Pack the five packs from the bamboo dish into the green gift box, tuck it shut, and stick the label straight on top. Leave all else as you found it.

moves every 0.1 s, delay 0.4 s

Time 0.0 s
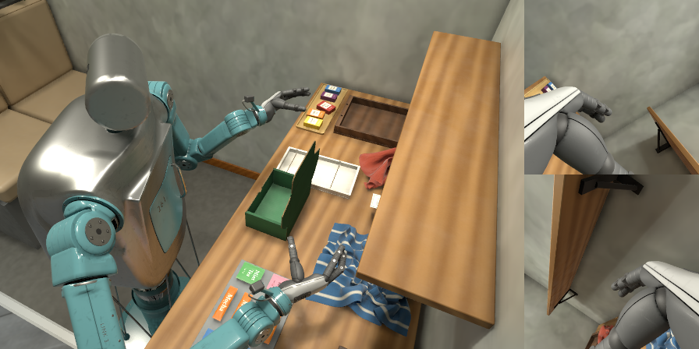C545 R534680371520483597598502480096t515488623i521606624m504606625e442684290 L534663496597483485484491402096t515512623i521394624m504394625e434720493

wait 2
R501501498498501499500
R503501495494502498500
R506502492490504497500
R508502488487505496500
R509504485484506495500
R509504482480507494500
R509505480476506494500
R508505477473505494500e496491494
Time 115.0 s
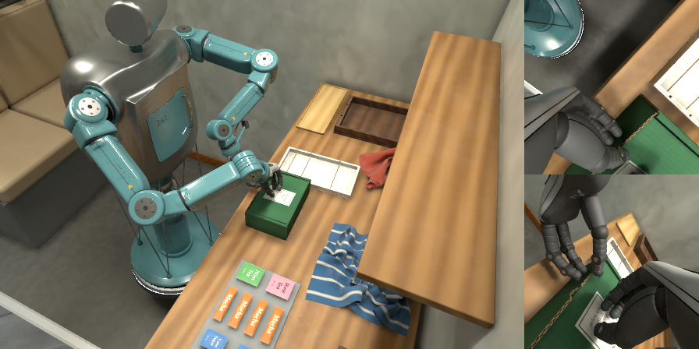C545 R510720451526596493539496592017t515531624i522563626m504562625e427691406 L501723466583534457531406485016t515469625i521438625m504438625e503658535

Ri500501500
R499502500
Rt501501500
R500501500t501497500i500503500m500503500 L500500501t500502499i500498500m500498500
R500497500t501490500i500510499m500509500 L499500503t500508499i500492500m500492500
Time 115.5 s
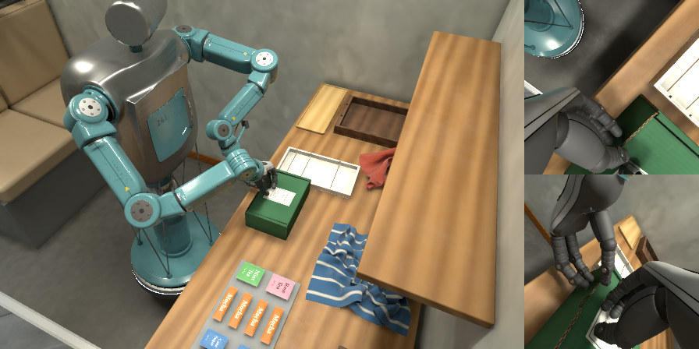C545 R507720453525596493539497592017t514531624i521563625m504562625e425692405 L501723466584534457531406485016t515469625i521438625m504438625e503658535

R499490500t502482500i500517499m500514500 L498499507t500513500i500487500m500487500
R497478496t501486500i500513500 L496497514t500513500i500488500m500487500
R493470489t500493500i500506501 L496493521i500492500m500492500
R484469476t499499500 L505483529
R476474464 L515472534501500500500
R472476457i500499500 L523465535
R471476457 L525464534
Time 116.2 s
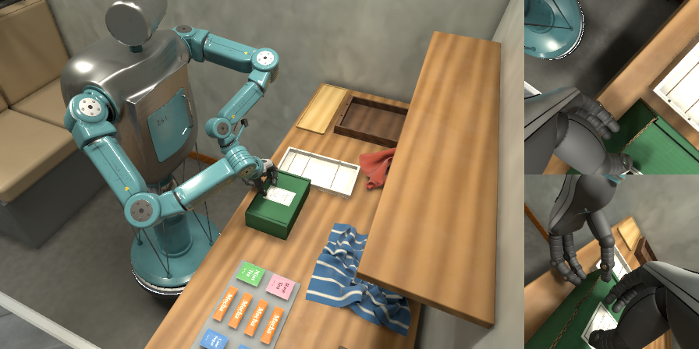C545 R506714452525596493539497592046t516516624i521578625m504576625e426689403 L500723471583534457530406485040t515481624i521425625m504425625e504657539

R472477458 L523467531
R474479462 L519472526
R480485471 L513481518
R487490481 L508489511
R495496491 L504495505
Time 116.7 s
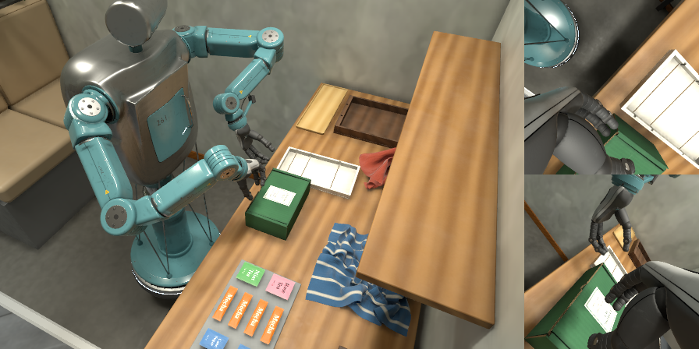C545 R493700432526596493539497592046t515516624i521577626m504577625e412682390 L509707488583534457531406484045t515483624i521423625m504423625e508644562

R499499497
hold
R500500500
hold
hold
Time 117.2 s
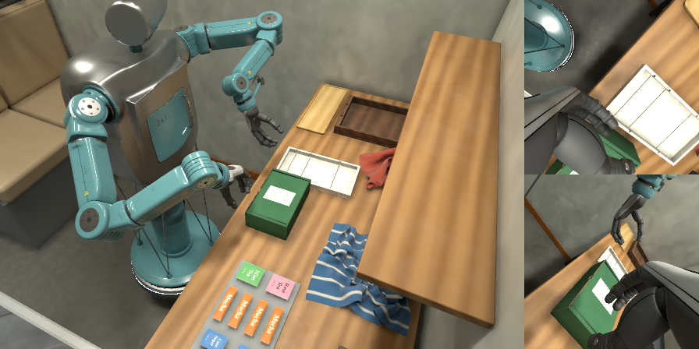C545 R486694421525596493539497592046t515516624i521577626m504577625e406679386 L514700495583535457531406484045t515483624i521423625m504423625e507640571

hold
hold
hold
hold
hold
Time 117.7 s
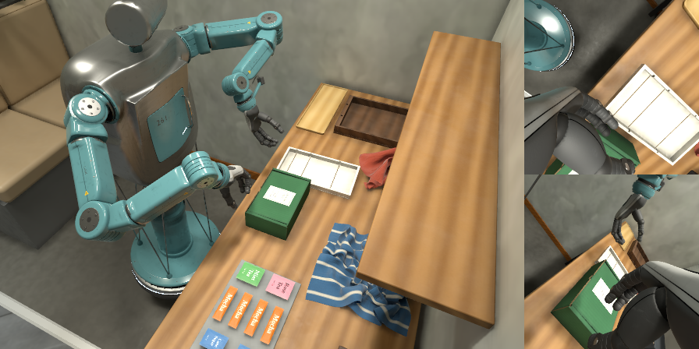C545 R486694421525597493539497592046t515516624i521577626m504577625e406679386 L514700495583534457530406484045t515483624i521423625m504423625e507640570

hold
hold
